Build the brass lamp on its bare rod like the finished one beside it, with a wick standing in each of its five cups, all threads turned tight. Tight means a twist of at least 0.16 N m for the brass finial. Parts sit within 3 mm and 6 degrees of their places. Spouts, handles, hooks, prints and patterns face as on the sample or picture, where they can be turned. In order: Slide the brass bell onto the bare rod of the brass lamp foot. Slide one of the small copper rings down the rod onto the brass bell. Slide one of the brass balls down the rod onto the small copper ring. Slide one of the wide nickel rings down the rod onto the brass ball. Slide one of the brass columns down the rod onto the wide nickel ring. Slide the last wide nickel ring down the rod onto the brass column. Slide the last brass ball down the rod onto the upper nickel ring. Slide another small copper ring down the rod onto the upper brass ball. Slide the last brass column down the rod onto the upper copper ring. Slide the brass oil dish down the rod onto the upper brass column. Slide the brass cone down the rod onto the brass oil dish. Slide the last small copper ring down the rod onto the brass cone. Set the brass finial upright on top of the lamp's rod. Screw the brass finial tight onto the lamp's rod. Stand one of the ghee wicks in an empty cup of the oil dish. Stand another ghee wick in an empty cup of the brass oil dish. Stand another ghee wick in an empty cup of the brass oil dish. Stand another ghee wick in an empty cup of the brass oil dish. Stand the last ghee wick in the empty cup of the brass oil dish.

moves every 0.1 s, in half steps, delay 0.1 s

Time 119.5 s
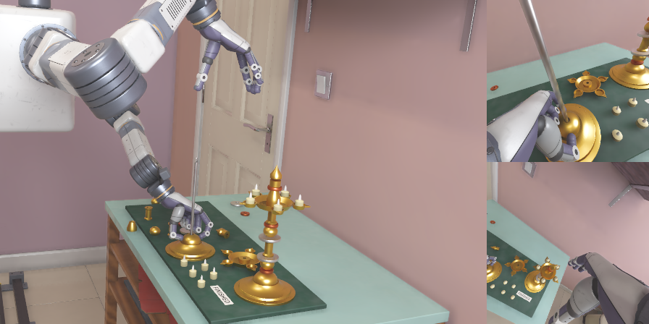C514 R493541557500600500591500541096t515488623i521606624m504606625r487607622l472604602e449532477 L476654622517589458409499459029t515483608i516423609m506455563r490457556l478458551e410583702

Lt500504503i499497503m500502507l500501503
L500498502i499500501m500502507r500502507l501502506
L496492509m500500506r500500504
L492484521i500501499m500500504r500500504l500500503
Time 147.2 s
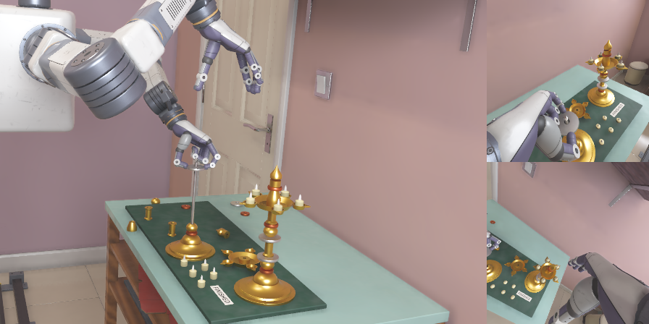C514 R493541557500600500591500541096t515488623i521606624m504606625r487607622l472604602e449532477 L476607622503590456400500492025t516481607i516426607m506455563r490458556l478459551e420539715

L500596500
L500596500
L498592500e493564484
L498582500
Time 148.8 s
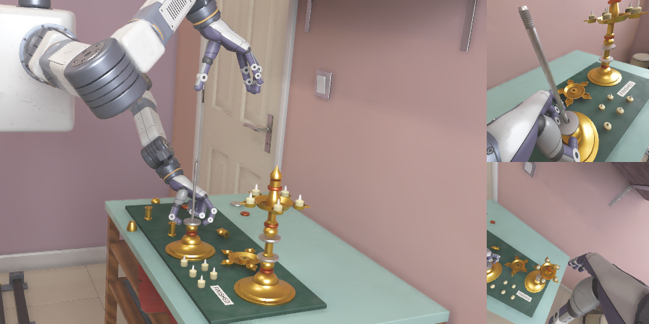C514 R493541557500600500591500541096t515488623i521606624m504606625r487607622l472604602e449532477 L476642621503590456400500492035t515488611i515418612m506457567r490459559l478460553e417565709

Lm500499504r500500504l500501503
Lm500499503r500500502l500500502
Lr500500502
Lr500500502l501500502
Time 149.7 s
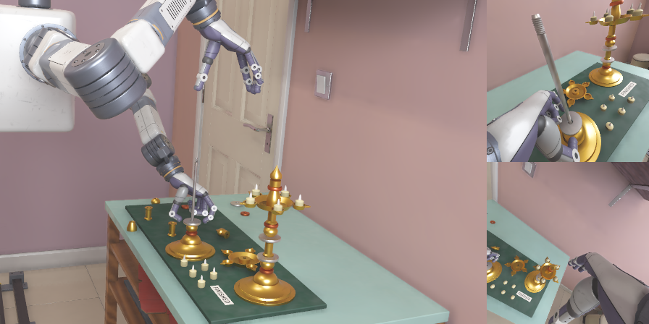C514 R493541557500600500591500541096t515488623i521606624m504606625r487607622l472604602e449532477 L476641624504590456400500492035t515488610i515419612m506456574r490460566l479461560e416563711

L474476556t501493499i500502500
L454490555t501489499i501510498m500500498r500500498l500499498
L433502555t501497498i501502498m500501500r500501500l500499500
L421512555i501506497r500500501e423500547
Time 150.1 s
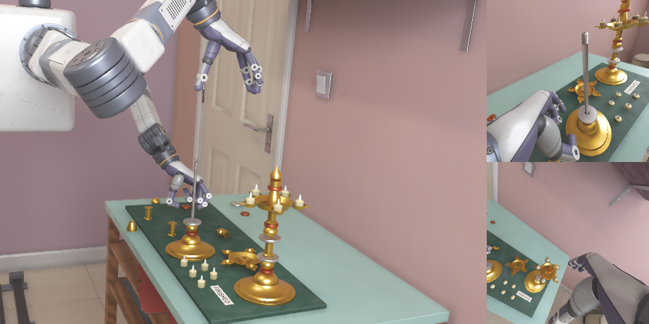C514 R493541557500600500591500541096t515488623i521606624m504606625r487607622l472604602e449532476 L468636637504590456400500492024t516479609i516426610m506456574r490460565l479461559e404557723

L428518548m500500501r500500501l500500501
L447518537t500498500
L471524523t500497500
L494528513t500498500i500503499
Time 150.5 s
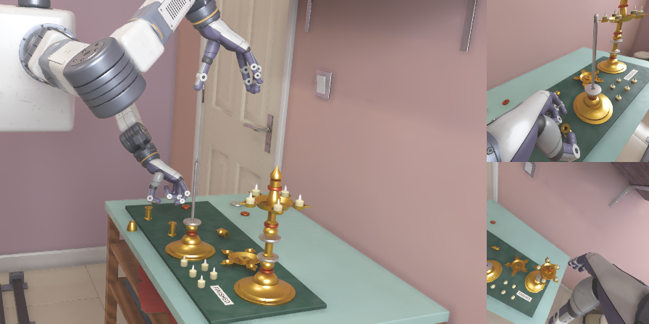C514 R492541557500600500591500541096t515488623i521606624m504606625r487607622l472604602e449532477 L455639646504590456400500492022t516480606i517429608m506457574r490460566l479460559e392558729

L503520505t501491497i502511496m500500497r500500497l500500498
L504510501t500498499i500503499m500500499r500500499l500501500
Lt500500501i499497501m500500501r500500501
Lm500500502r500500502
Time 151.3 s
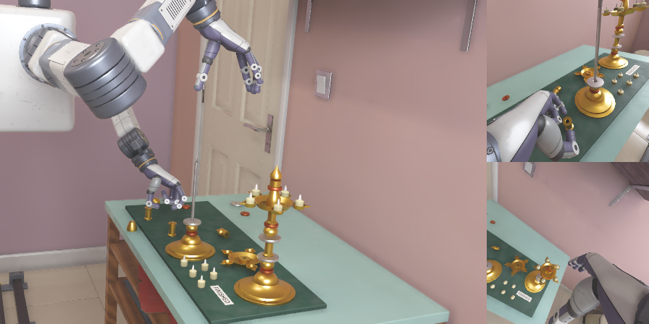C514 R493541557500600500591500541096t515488623i521606624m504606625r487607622l472604602e449532477 L455643647503590456400500492018t516476606i517430607m506456574r490460566l478462559e391560729

L514516500
L524528502
L530538503
L522540502e517520485
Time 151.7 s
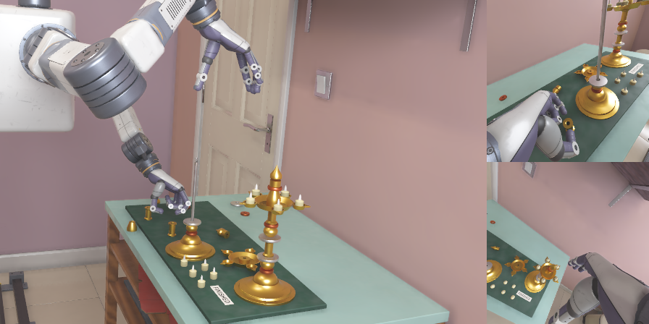C514 R493541557500600500591500541096t515488623i521606624m504606625r487607622l472604602e449532477 L458648648503590456400500492018t516476606i517430607m506456574r490460566l478462559e392562727

L510536502
L504532501
L500526500t501495500i501505500
L500516500
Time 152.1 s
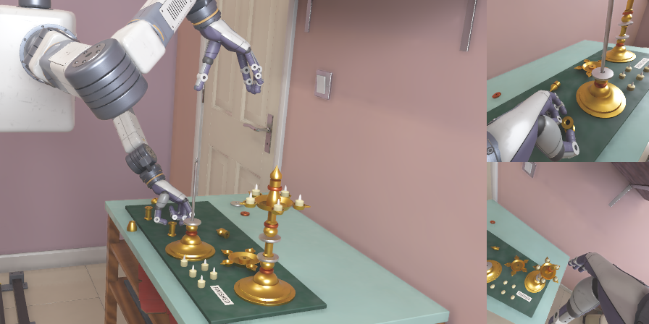C514 R493541557500600500591500541096t515488623i521606624m504606625r487607622l472604602e449532477 L461655648503590456400500492018t516476606i517430607m506456574r490460566l478462559e394567724

hold
Li500505500
L500500500t500499500
Lt500498500i500505500
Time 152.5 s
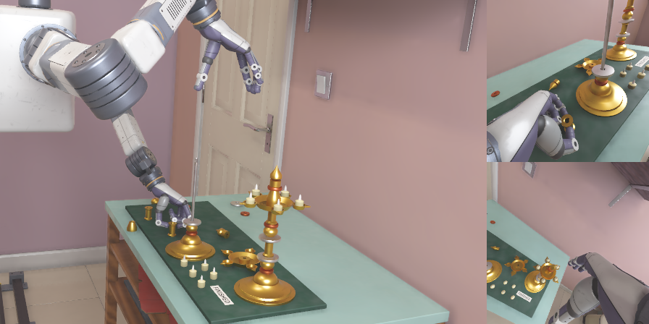C514 R493541557500600500591500541096t515488623i521606624m504606625r487607622l472604602e449532477 L461657648503590456400500492010t517472607i518436607m506456574r490460566l478462559e394569724

Lt500497500i500505500
Lt500496500
Lt500499499i500501499
Lt501497498i501502498m500500497r500500497l501499498
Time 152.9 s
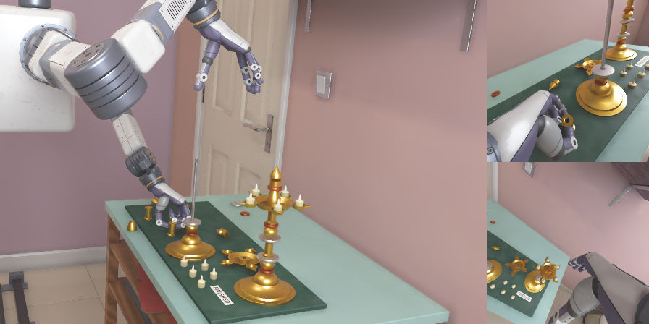C514 R493541557500600500591500541096t515488623i521606624m504606625r487607622l472604602e449532477 L461657648503590456400500492006t517469607i518440608m506456574r490460566l478462559e394569724

Lt501496497i501504497l501499497
L500498500m500500497r500500497
L500488500t500495498i501506498m500500497r500500497l501500497
L500472500t500497499i501505499m500500497r500500497
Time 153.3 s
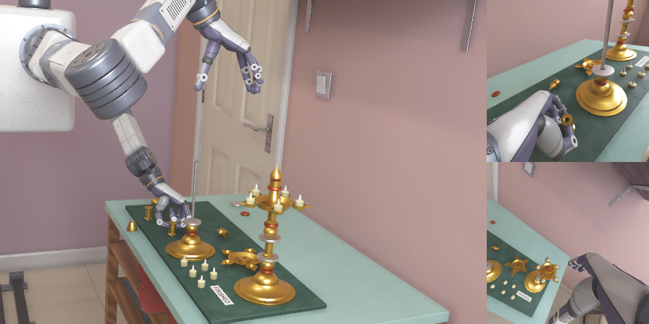C514 R493541557500600500591500541096t515488623i521606624m504606625r487607622l472604602e449532477 L461656648503590456400500492005t518468606i518440607m507456571r490460563l479461557e394569724

L503456496t500498499i501504499m500500497r500500497l500500498
L506442489m500500497r500500497l500500498e519458509
L512424480t500497499i500505498m500500497l500499498e529446507
L517408471t500497498i500506497m500500497r500499498e536438502
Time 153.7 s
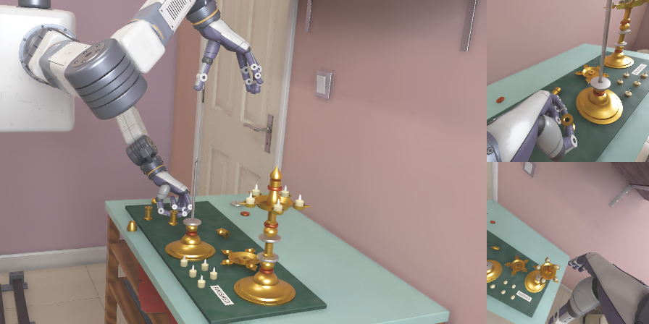C514 R493541557500600500591500541096t515488623i521606624m504606625r487607622l472604602e449533477 L462646647504590456400500492005t518468606i519440608m507456567r490460560l479461554e396563726

L520400465t500496498m500500497r500499498l500499498e539434499
L520396465t500495497i501507496e540430495
L518398465t500494497i501508496m500499498r499499498l500499499
L520398465l500499499
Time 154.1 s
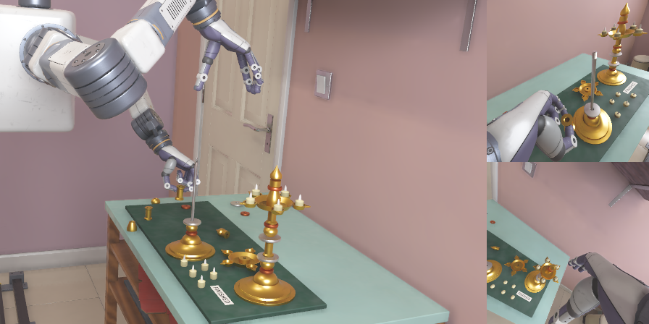C514 R493541557500600500591500541096t515488623i521606624m504606625r487607622l472604602e449532477 L466624640504590456400500492005t518468606i518440608m507456564r490459557l479459552e403549726

L520394465i502508496e535422484
L520396465r500498499e532416479
Re500502500 L523398463e531420477
L523404459e529426473
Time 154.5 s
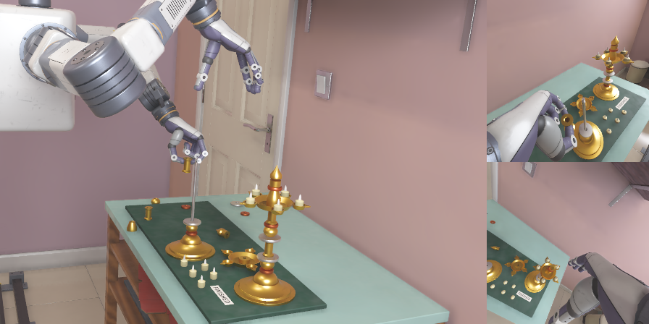C514 R493541557500600500591500541096t515488623i521606624m504606625r487607622l472604602e449532476 L471599631504590456400500492005t518468606i519440608m507455563r490457556l478458551e412529722

L521424461e525440474
L520446467e523458474
L517476473
L514498478
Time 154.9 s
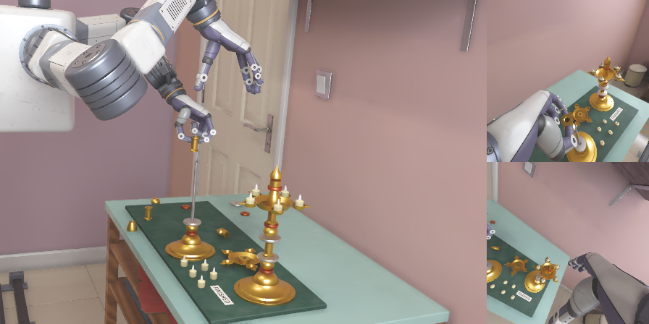C514 R493541557500600500591500541096t515488623i521606624m504606625r487607622l472604602e449533477 L475588624503590456400500492005t518468606i519440608m507455563r490457556l478458551e416520717

L508508487
L503506494
L502502498
hold
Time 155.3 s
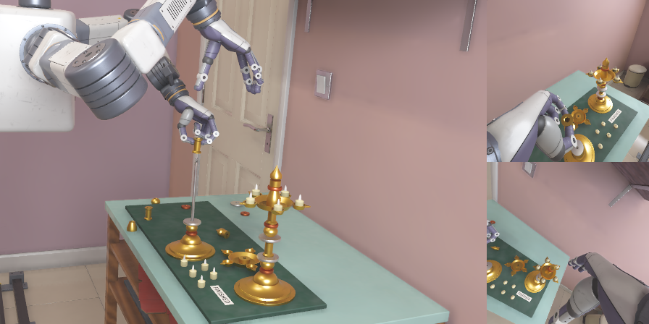C514 R493541557500600500591500541096t515488623i521606624m504606625r487607622l472604602e449532477 L476589622503590456400500492005t518468606i519440608m507455563r490457556l478458551e419521714

hold
hold
L498504500499500496500
L498510502499500494500
L498516502499500496500
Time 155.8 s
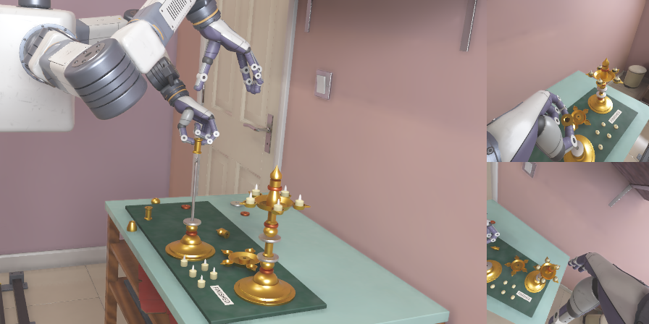C514 R493541557500600500591500541096t515488623i521606624m504606625r487607622l472604602e449532477 L476589622505590456400502492005t518468606i519440608m507455563r490457556l478458551e419523715

L498518502499500496500
L498520500
L500524500
L500540500e504528499
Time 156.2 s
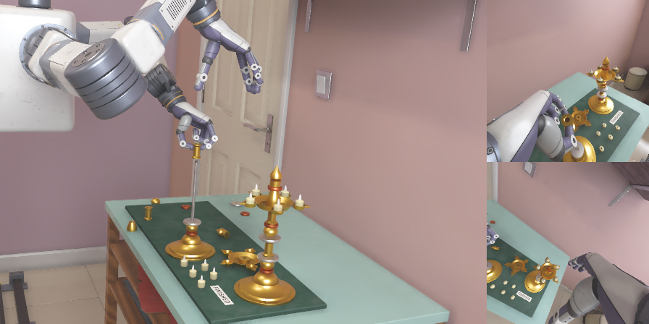C514 R493541557500600500591500541096t515488623i521606624m504606625r487607622l472604602e449532477 L476593622507589455400504492005t518468606i519440608m507455563r490457556l478458551e419527716

L500556500e507538497
L500576500e505558495
L500590500e503572492
L500596500t501495498i500507496e499576492
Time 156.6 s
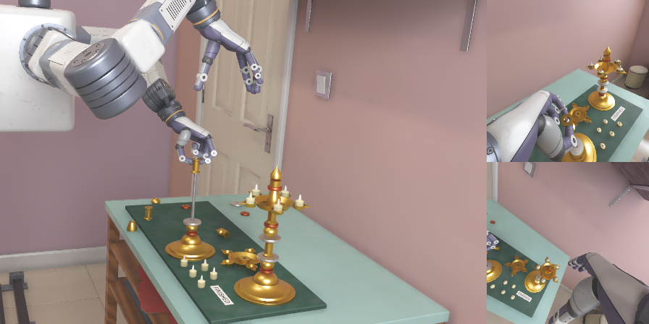C514 R493541557500600500591500541096t515488623i521606624m504606625r487607622l472604602e449533477 L476607622507589455400504492005t518468606i519440608m507455563r490457556l478458551e420540715

L500594500t501496498e495574491
L498588500500500500500t501497498i500506497e494568489
L498580502t500496498i501506497
L500562500t500495497i501507496
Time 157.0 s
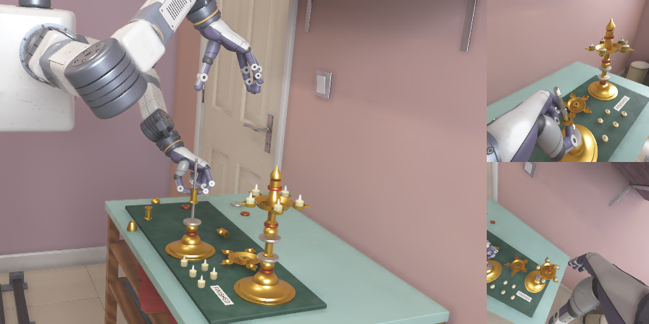C514 R493541557500600500591500541096t515488623i521606624m504606625r487607622l472604602e449532477 L476625622507589455400504492005t518468607i518440608m507455563r490457556l478458551e420551713

L500540500t500494497i501508496
L500520500
L500508500t500496498i501505497
Lt500499499i500502499
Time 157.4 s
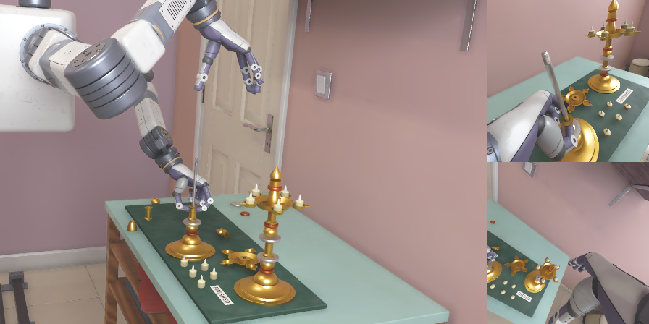C514 R493541557500600500591500541096t515488623i521606624m504606625r487607622l472604602e449532477 L476635622507589455400504492005t518468607i518440608m507455563r490457556l478458551e418559711

Lt500501500i500499500
Lt500504500i500497500
Lt500506500i500495500
Lt499511501i499488500m500501505r500502503l500501504
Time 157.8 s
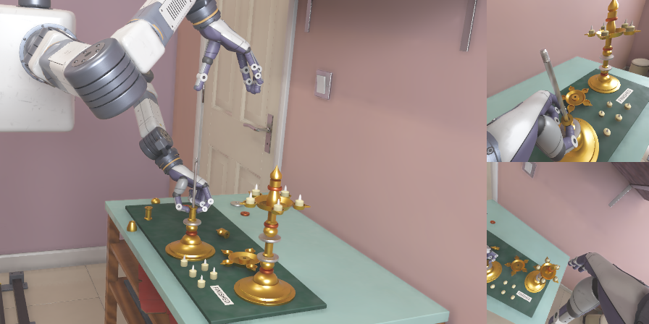C514 R493541557500600500591500541096t515488623i521606624m504606625r487607622l472604602e449532477 L476635622507589455400504492007t518469607i518439608m507455563r490457556l478458551e418559711

Lt499508501i499491500m500502507r500503504l500501503
Lt499503500m500502508r500501505l501502506
Lm500500506r500501503l500501503
Lt499499499m500499504l500500503
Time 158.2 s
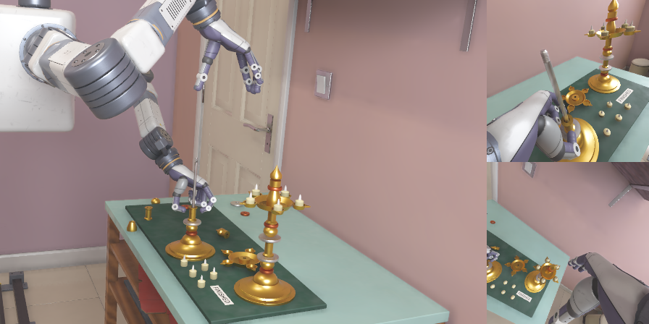C514 R493541557500600500591500541096t515488623i521606624m504606625r487607622l472604602e449532477 L476635622507589455400504492021t517479607i517428608m507457570r490459560l478460555e418559711

Lr500500502l500500502
Lr500500502
Lm500500501r500500502
L500500502r500500502l501500501
L498494510r500500502
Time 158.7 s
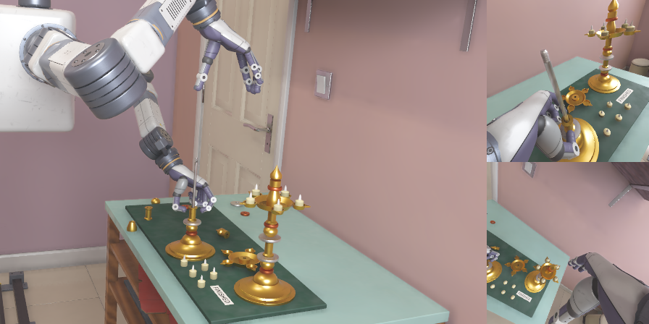C514 R493541557500600500591500541096t515488623i521606624m504606625r487607622l472604602e449532477 L476635622507589455400504492021t517478606i517428608m507456574r490459563l478460558e418559711

L496486522r500500502
L495476538l500501501e485466528
L495470552t500505500i499494500
L501476563500498500500t499509502i498492502
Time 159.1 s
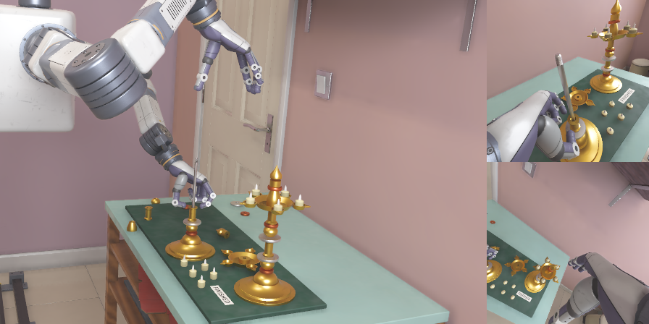C514 R493541557500600500591500541096t515488623i521606624m504606625r487607622l472604602e449532477 L475631628507589456400504492021t517478606i517428608m507456574r490460566l479461559e414553717

L509488573500496500500
L520502583500488502500e466480531
L525514588500476502500e467494525
L527516588500468500500t500500501e468508519
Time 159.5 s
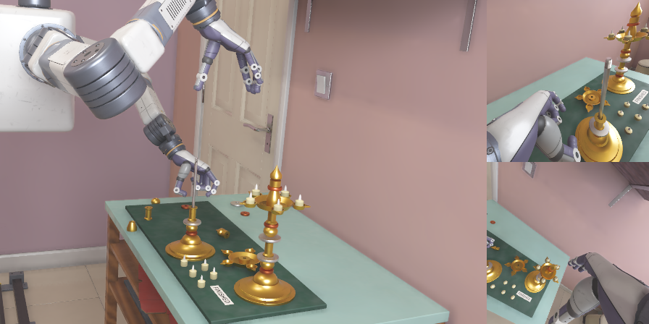C514 R493541557500600500591500541096t515488623i521606624m504606625r487607622l472604602e449532477 L478630644510589456401503485033t516486608i515420610m507456574r490460566l478461560e407550723

L528516584500466500500
L526518584500464502500
L525518586502464502500
L525518586502462502500e485510505
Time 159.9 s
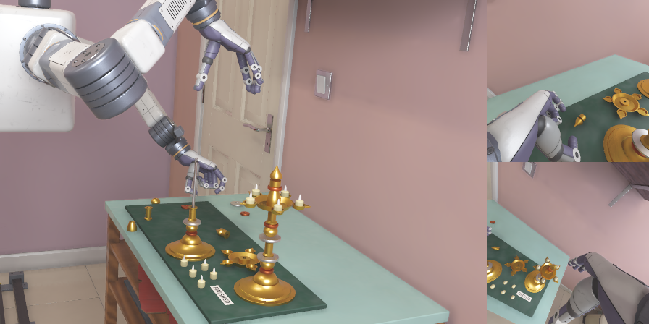C514 R493541557500600500591500541096t515488623i521606624m504606625r487607622l472604602e449532477 L483633660519589459407503464033t516486609i515420610m507456574r490460566l478461560e402552726

L528516584500462500500e487512504
L526518582500464500500e494510501
L526518584500464500500
L528516584500464500500
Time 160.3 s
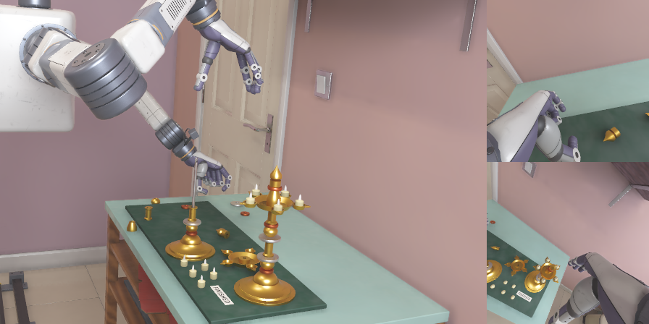C514 R493541557500600500591500541096t515488623i521606624m504606625r487607622l472604602e449532477 L490637681529589466422502437033t516486609i515420610m507456574r490460566l478461560e399555727

L525518586500462502500
L526518582500462502500e510508492
L528516582502464500500e516506489
L528516582502464500500e519508487
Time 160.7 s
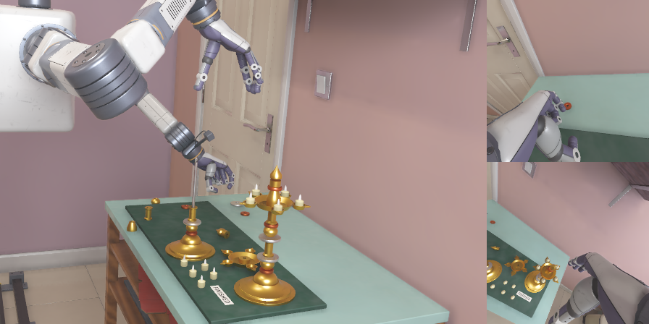C514 R493541557500600500591500541096t515488623i521606624m504606625r487607622l472604602e449532477 L496641700537590475442501418033t516486609i515420610m507456574r490460566l478461560e401557725

L526516584500464502500
L527518586500466502500
L528518584500470500500
L527520578500478500500
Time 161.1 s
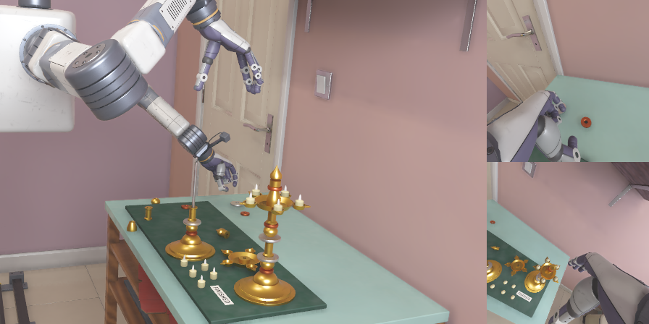C514 R493541557500600500591500541096t515488623i521606624m504606625r487607622l472604602e449533477 L501644717541590484462500407033t516486609i515420610m507456574r490460566l478461560e404559723

L523524567500488500500e520512479
L514526545e520512481
L508524526502498500500
L502516513
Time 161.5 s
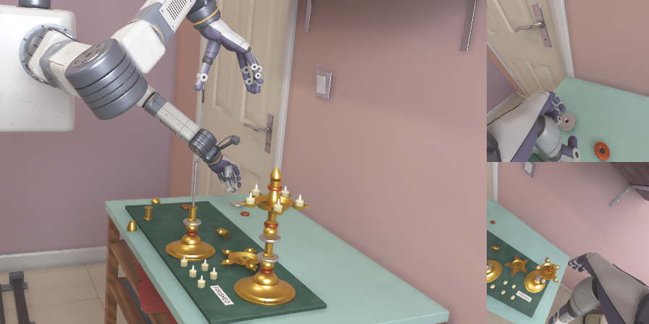C514 R493541557500600500591500541096t515488623i521606624m504606625r487607622l472604602e449532477 L506649731542590487472499404033t516486609i515420610m507456574r490460566l478461560e408562718

L501508504
hold
hold
hold
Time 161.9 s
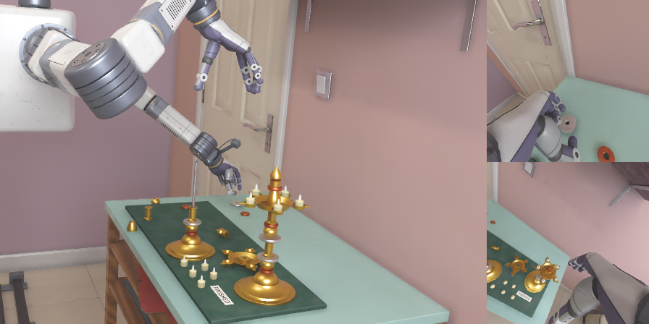C514 R493541557500600500591500541096t515488623i521606624m504606625r487607622l472604602e449532477 L506651732542590488473500404033t516486609i515420610m507456574r490460566l478461560e409564717

L499508506
L502518513
L504530521
L505540527
L502542523
